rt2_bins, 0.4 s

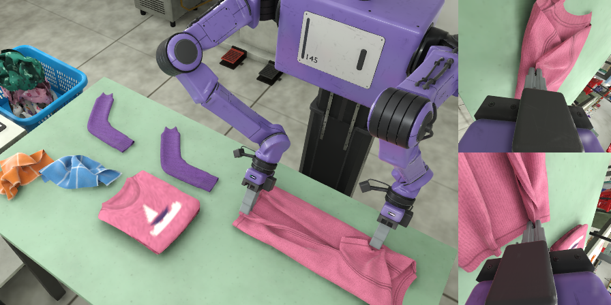R 403 -68 827, 61 1 -79, 79 1 61, 5. L 304 273 835, 52 1 -85, 85 2 52, 2. Base. Camera 966 266 1835, -53 -37 -76, -57 82 0

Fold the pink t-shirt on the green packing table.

0 130 128 128 128 129 128 206 128 128 128 127 129 128 199 128 128 128
